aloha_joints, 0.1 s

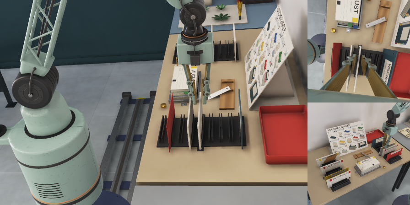R joints 83 23 126 3 31 -85, 108 -573 124, 2 0 -100, 0 -100 0, 23. Torso joints 12. Camera -1107 -678 942, 81 19 -56, 13 -98 -13
[1.449, 0.403, 2.193, 0.044, 0.548, -1.489, 0.13, 0.012]

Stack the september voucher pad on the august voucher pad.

[1.451, 0.408, 2.202, -0.003, 0.530, -1.451, 0.13, 0.012]
